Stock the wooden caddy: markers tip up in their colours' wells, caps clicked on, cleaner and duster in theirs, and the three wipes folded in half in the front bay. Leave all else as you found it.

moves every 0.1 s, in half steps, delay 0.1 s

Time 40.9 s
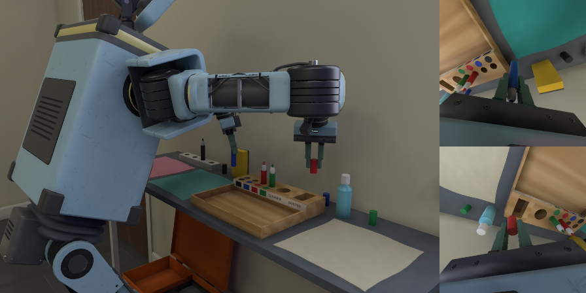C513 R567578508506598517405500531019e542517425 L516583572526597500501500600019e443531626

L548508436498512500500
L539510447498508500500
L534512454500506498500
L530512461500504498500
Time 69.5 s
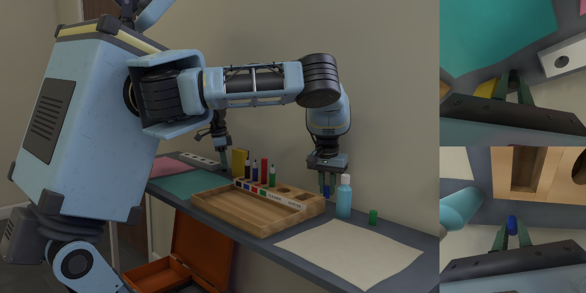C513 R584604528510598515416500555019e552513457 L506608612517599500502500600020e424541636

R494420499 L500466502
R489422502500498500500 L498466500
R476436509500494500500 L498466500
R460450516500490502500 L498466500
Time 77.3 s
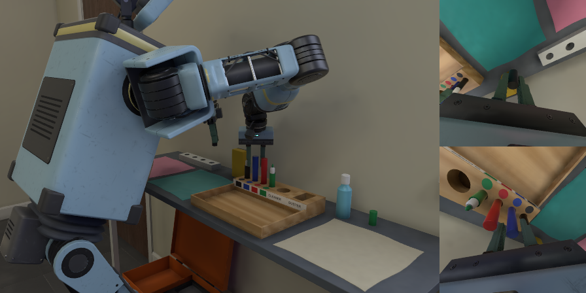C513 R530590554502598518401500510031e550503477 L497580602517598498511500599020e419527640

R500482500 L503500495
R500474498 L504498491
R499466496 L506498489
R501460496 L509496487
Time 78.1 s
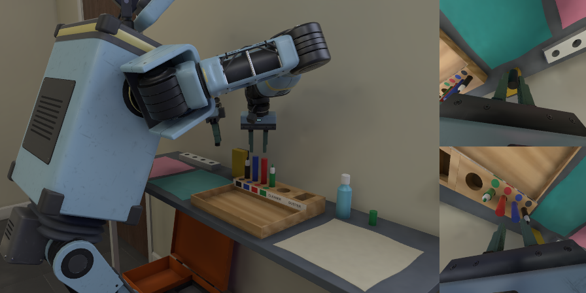C513 R532577551502598517401500514031e549497472 L500579598517598498511500599020e424528639

R559488449500528500503e500500439 L517490475
R565498442500530500500e500510439 L515494475
R567500442500530500500e499514436 L513498474
R565502442500532500500 L513498474
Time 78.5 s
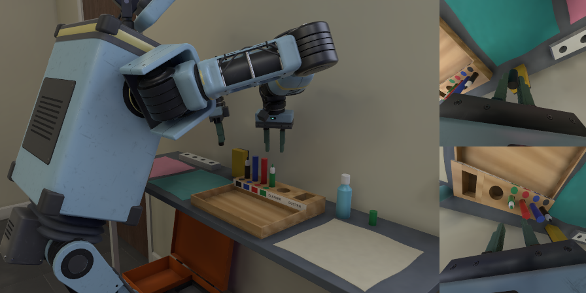C513 R546574540506598517406500534034e549497459 L504577592517598498511500599020e429527636

R565500442500530500500 L515496475
R567496440500530500500 L517492475
R565498442500530500503 L515494475
R565498444500530500500 L515496477
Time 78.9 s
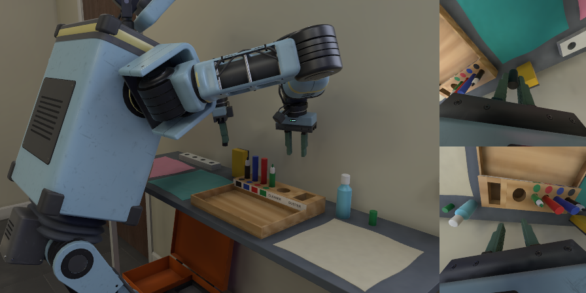C513 R560574527509598515417500555034e548500446 L507576587517598498511500599020e434526633

R563498443498530500500e492516462 L515496475
R559500449498530500500 L515496475
R556500454500532500500 L515496475
R551500461500532498500 L517496475
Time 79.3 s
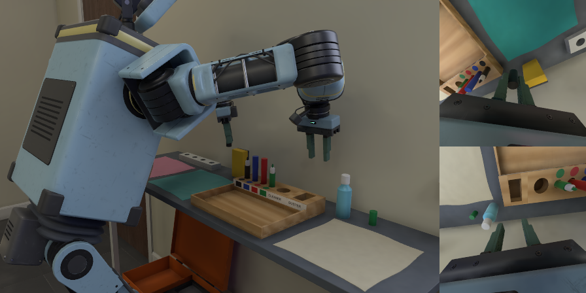C513 R574574515512599512432500573037e546503437 L510576581517598498511500599020e439526630

R546502464500532498500 L515500475
R544504466500532500500 L515500475
R543504468500532500500 L517498475
R543504468500532500500 L517500475
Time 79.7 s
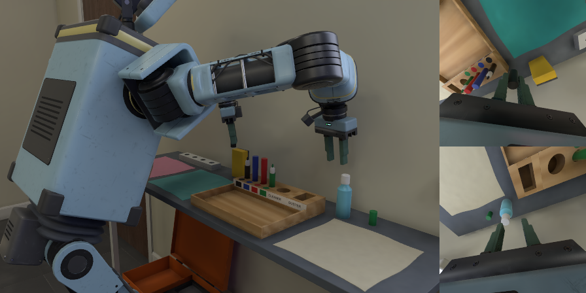C513 R585575508515598509452500588037e545503434 L514575575517598498511500599020e444526626

R543502468500532500500 L515500475
R543504468500532500500e502506500 L515500475
R543504468500530500500e504508503 L517500477
R543504468498530500500e503506505 L517502475
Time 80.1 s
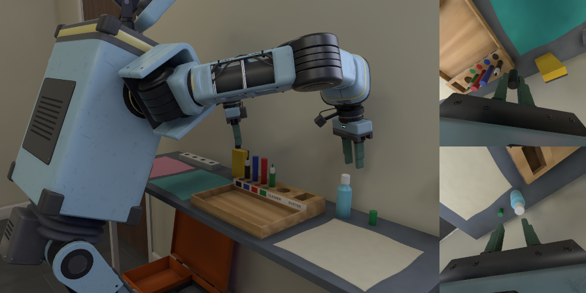C513 R595575501517598505474499597037e545504434 L518575570517598498511500599020e449526621

R541506470498532500500 L515502475
R538512473500532498500 L515498475
R531520476500528498500 L517498477
R522534482500518500500 L515502477
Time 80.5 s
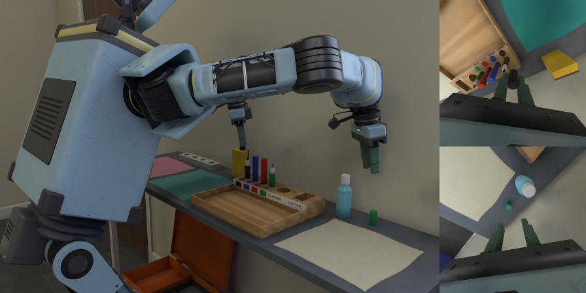C513 R603578494518598500498500600037e546505436 L522575564517598498511500599020e453525617

R514546491 L512504480
R507552497 L511506484
R502552498 L509508487
R500546500 L506510491
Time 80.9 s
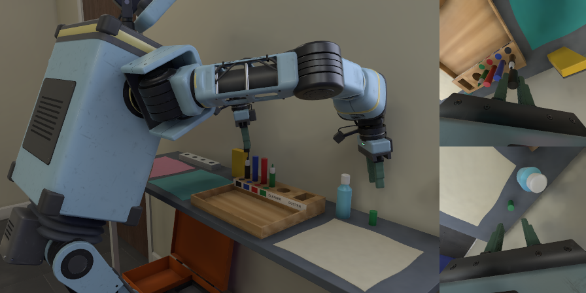C513 R606588492517598499503500600037e547508438 L524576560517598498511500599020e456526613

R500538500 L506510493
R500528500 L505508495
R500520500 L503506496
R500510500
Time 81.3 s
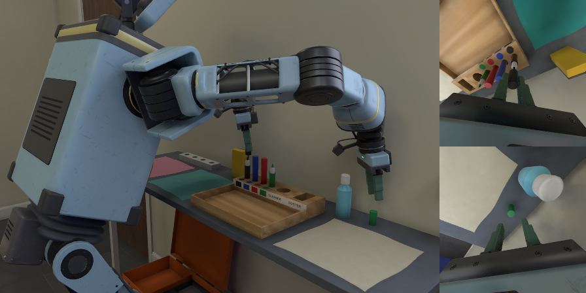C513 R606595492517598499503500600037e548511440 L526578559517598498511500599020e458527611

hold
hold
L500502500
L500506502
L498510502
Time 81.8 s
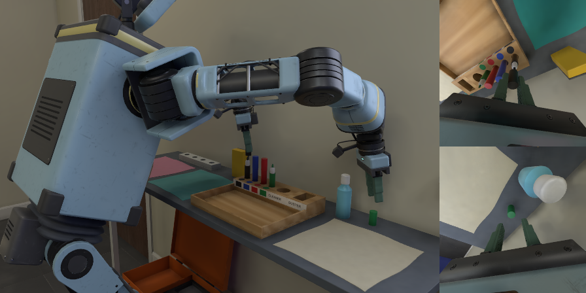C513 R606596492518598499503500600037e548511440 L526579559517598498511500599020e458527611

L498514502
L498518502
L500518502
L500518500
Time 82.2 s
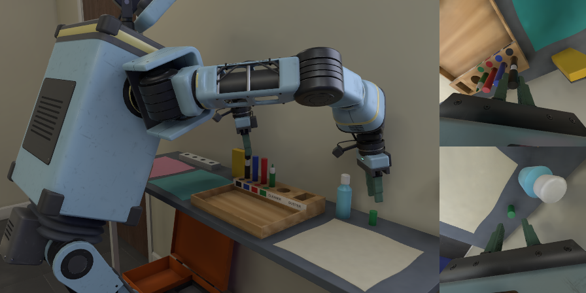C513 R606596492518598499503500600037e548511440 L525582559517598498511500599020e457529611

L500518500
L500518498
L500518500
L500518500
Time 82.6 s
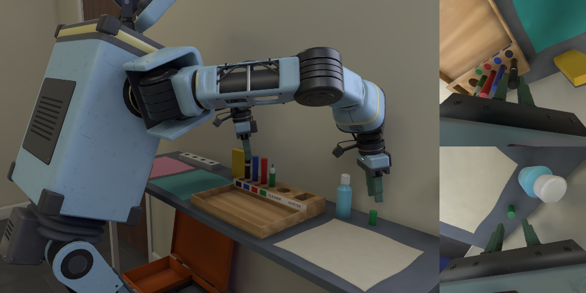C513 R606596492518598499503500600037e548511440 L525586559517598498511500599020e457531611

L500518500
L500520500
L500526500
L500530502
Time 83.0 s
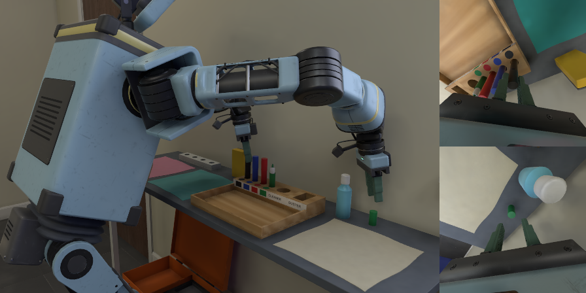C513 R606596492518598500503500600037e548511440 L525587559518598498511500599020e457532611

L500530502
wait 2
L500526502
L500520502
L500512502
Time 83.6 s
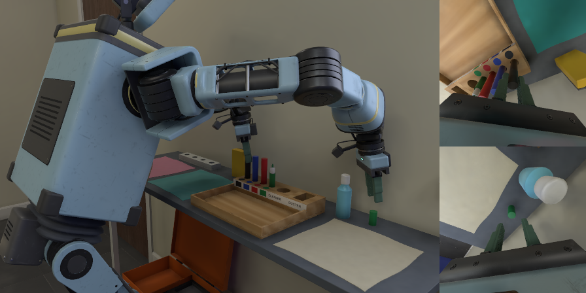C513 R606596492518598499503500600037e548511440 L525587559518598498511500599020e457532611

L498502502
L498494500
L500486500
L500480500
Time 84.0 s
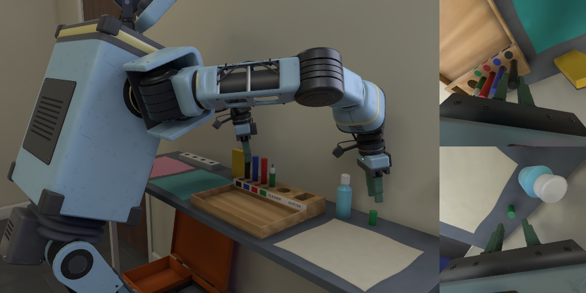C513 R606596492517598499503500600037e548511440 L525587559517598498511500599020e457532611

L500484500
R500502500
hold
L500500500
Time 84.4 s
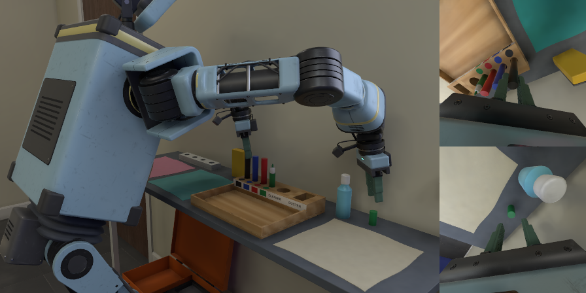C513 R606596492518598500503500600037e548511440 L525584559517598498511500599020e457530611

hold
R500502500
R500506500 L500502500
R500512500
R500520500 L500504500
R500526500500500500497e503514505 L500506500
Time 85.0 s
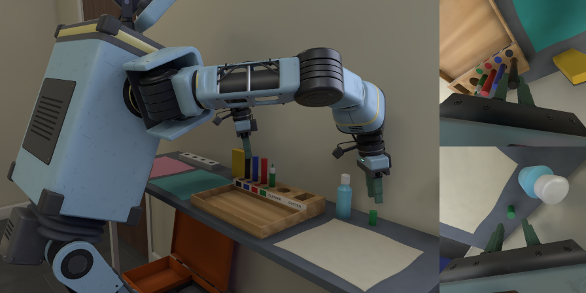C513 R606597492518598500503500600037e548512441 L525584559517598498511500599020e457530611

R502530500e503518505 L500508500
R502530500e504508511 L500508500
R502528500 L500506500
R500526500 L500506500
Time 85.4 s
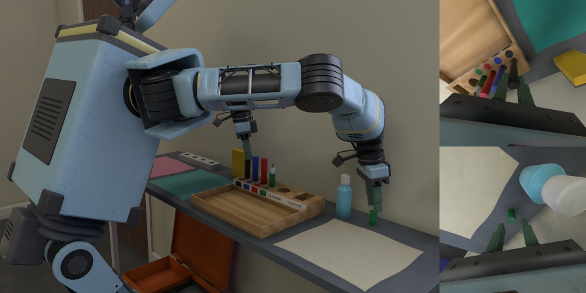C513 R606604492517598500503500600034e549514442 L525586559517598498511500599020e457531611

R500528498e505500517 L500506500
R502526500 L500506500
R502520500
R500516498e502502509 L500504500
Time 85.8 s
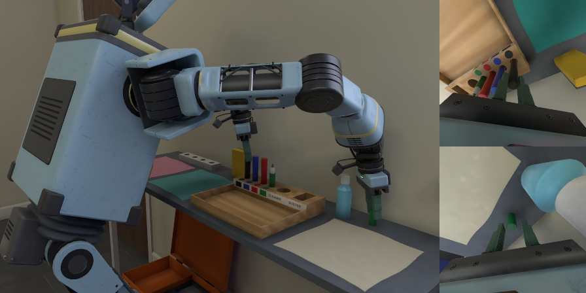C513 R607609492518598500503500600034e550515446 L525587559517598498511500599020e457531611

R500508500e502498509
hold
hold
R500500500500500500479 L500500500500500500512
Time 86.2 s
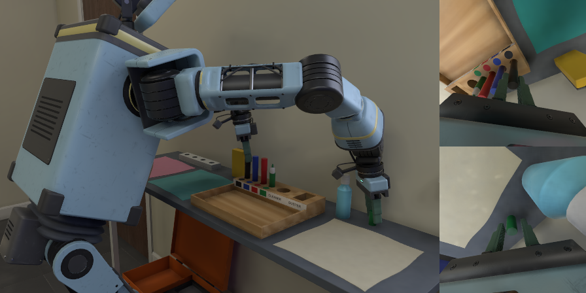C513 R607612492518598500503500600034e551515447 L525587559517598498511500599020e457531611

hold
hold
hold
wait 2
R500492500500500500490 L500496500
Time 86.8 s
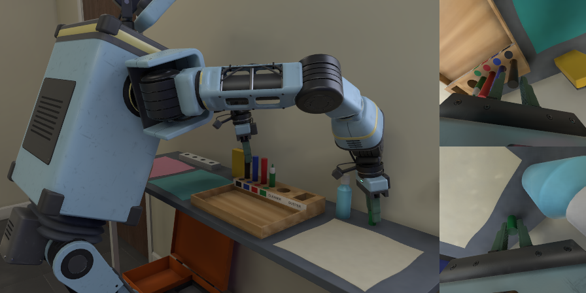C513 R607612492518598500503500600020e551515447 L525587559517598498511500599032e457531611

R500482500 L498492500
R500474500 L498488500
R498466500 L498484500
R500456500 L500478500
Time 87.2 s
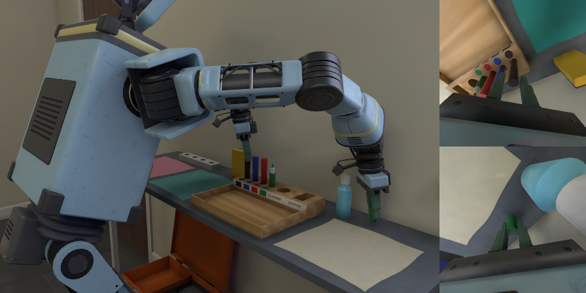C513 R607608492518598500503500600019e550513446 L525586559517598498511500599032e457530611

R500448500 L500474500
R498442500 L498472502
R498432500 L498472502
R500424500 L497474505
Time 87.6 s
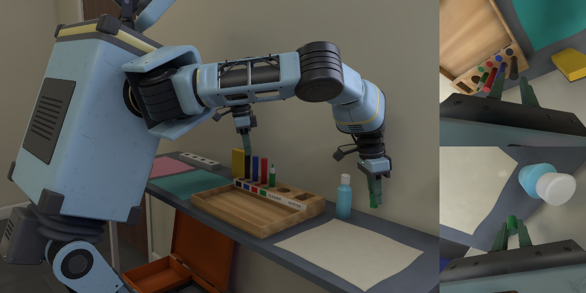C513 R607597492518598500503500600019e549508443 L525580559517598498511500599032e457528612

R500420500 L496476509500496502504
R493430503 L493482515500490502500
R486440509500496500500e491486484 L492490521500486502505
R474458515500484500500e491492482 L493496523500486502500
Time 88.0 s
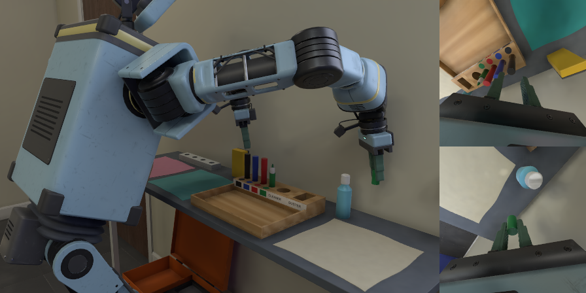C513 R606580492518598500503500600019e546501439 L524575561517599498507500600036e456525613

R467476522500472500500 L493498523500486502503
R462488527500468500500 L493500525500484502500
R455496530500470502500 L492502527500484502504
R453498529500470502500 L490502527500486502500
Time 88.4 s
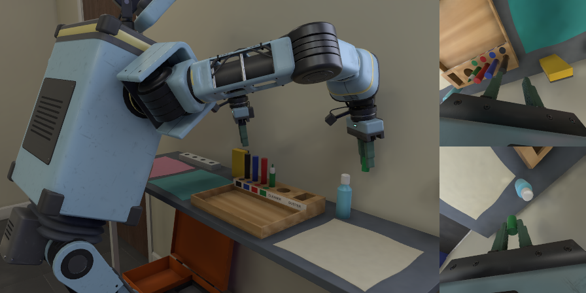C513 R599574497518598503485500599019e544500436 L522574567515599500495501600043e454524616

R455500530500468500500 L491502525500486502504
R455498530500468500500 L491500525500484502500
R455498530500470500500 L491500525500484502504
R453498531500470500500 L492500527500484502500
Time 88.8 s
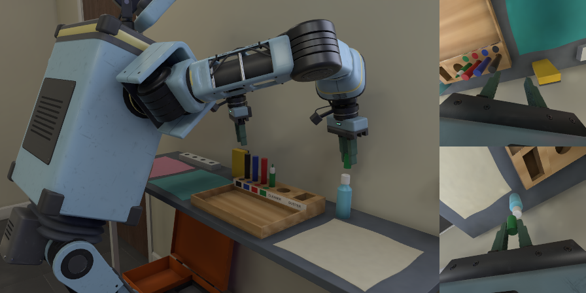C513 R589573503516598506462500593019e544499434 L520575572514599501484501599051e451525619

R453498531500468500500 L493502525500484502503
R455498530500468500500 L493502525500486502500
R455500530500468502500e503500507 L491502525502486502504
R452500533500468502500e504502509 L491500525500484502500
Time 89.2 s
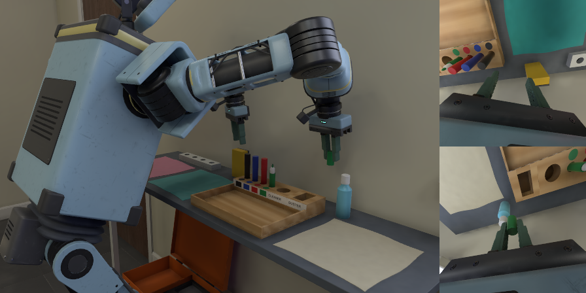C513 R579573510515598510441500581019e543497435 L518575578512599503472501596058e449525622

R452502535500470500500 L492500527500484502504
R451502539500470500500 L492502527500486502500
R451502541500468500500 L493502525500486500504
R451504541500468500500 L495504525500484500500
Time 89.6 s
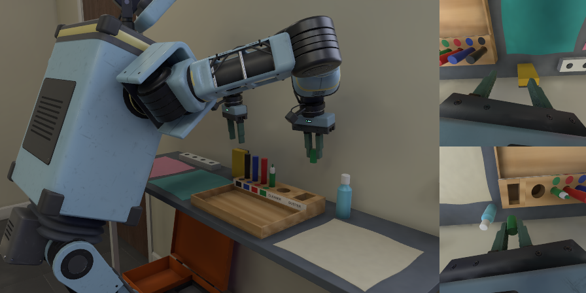C513 R568573517512598513424500565019e544496438 L516575584510599504461500592066e446525624

R451504541500470500500 L498506528500484502503
R453504541500470500500 L502508529500486502500
R453504541500470502500 L506512530500486502503
R454504537500472502500 L510514529500488502500
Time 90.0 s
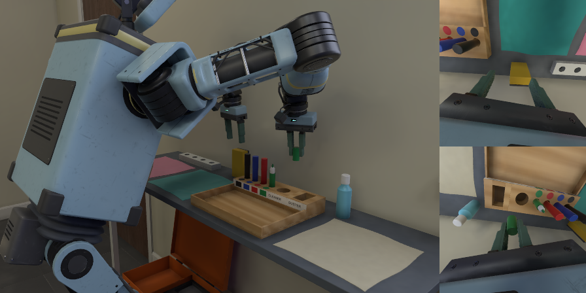C513 R557574526508598515410501545019e546494445 L516576590509599505451500587073e444525626

R458504534502474500500e507502528 L513514527500488502500
R463504531502476500500 L512512523500490500500
R470504527500480500500 L510512520500492500503
R475510521500484500500 L509510518500494500500
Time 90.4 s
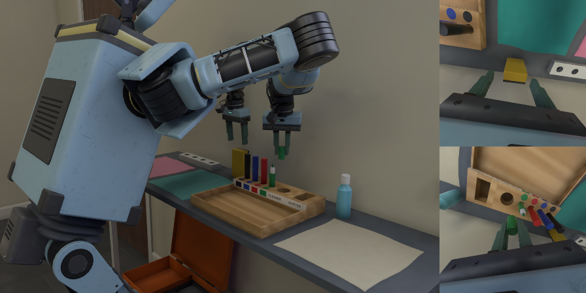C513 R547575534505598517403500525019e547493452 L518579595507600505443500582076e444527626

R480514518500490500500 L507508514500494500500
R487516514500494500500 L506506511
R492514511500494500500 L504504509500496500500
R497508505
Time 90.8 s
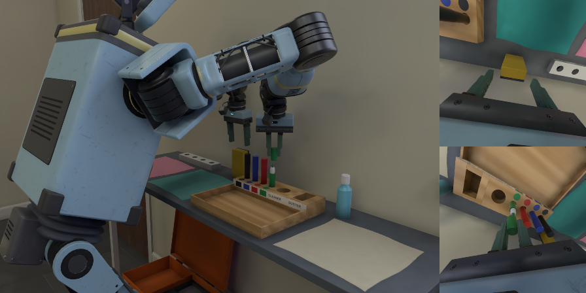C513 R543577538503599517401500517019e547493458 L520581599507600505440500580079e444527625

L500502500
hold
hold
R500502500
R500506500
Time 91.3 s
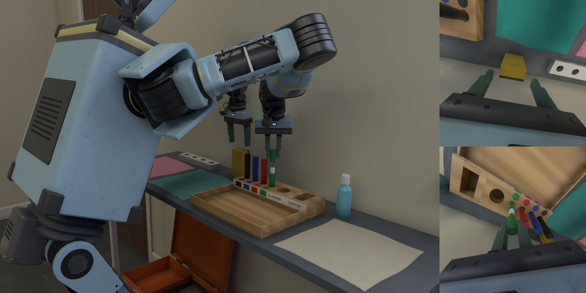C513 R542578539503598517401500515019e548494459 L520582599507600505439500579079e444528625

R500512498
R500514498
R500516500
R500518500
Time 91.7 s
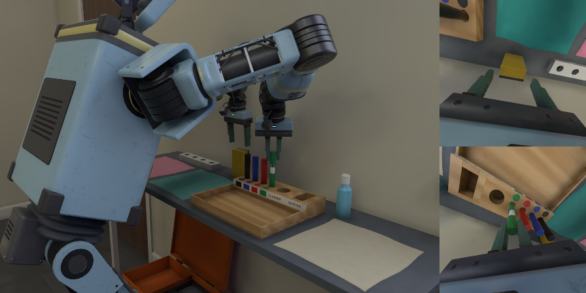C513 R542580539503598517401500515019e548494459 L520582599507600505439500579079e444528625

R500518500
R500518500
R500518500
R500518500
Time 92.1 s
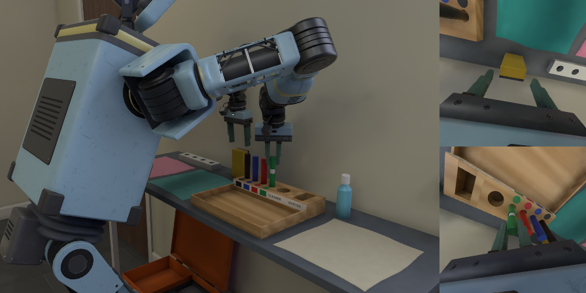C513 R542584539503599517401500515019e549496460 L520582600507600505439500579079e444528625

R500518500
R502518500
R502516500
R500524498
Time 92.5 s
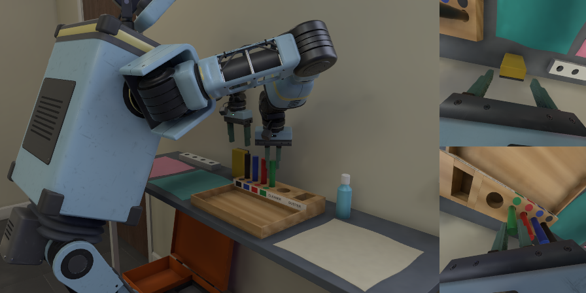C513 R542587539503598517401500515019e549497462 L520581599507600505439500579079e444528625

R502526498
R502528498
hold
hold
R501524496
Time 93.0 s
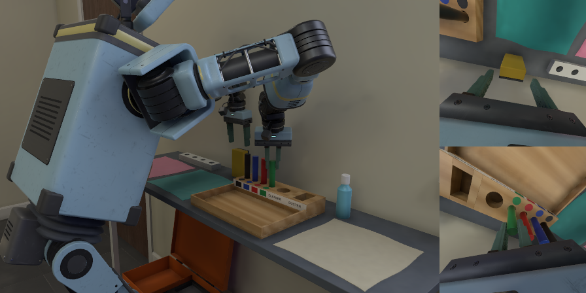C513 R542588539503598518401500515019e549497462 L519582599507600505439500579079e444528625

R501518496
R503510496e503510496
R502500498
R500492498
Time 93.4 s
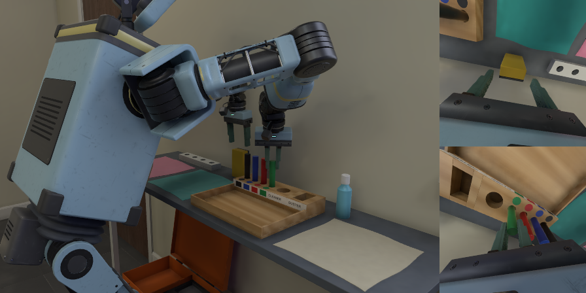C513 R542588539503598518401500515019e549498461 L520582600507600505439500579079e444528625

R500484498
R500482498
R500486500
hold
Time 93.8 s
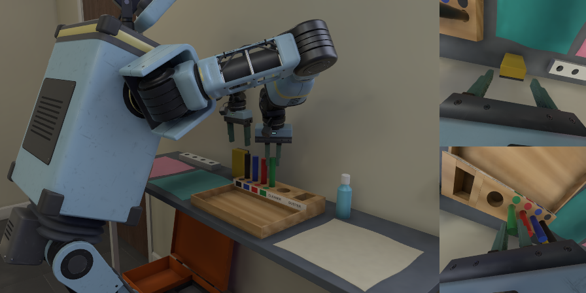C513 R542585539502598518401500515019e549497460 L520581600507600505439500579079e444528625

R502498500
hold
hold
R500506498
R500514498
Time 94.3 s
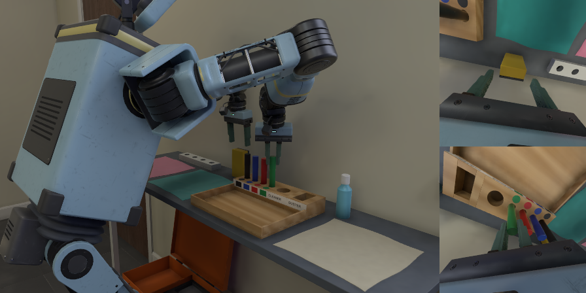C513 R542584539502598517401500515019e549496460 L520581600507600505439500579079e444528625

R500518498
R502514500
R502508500
hold
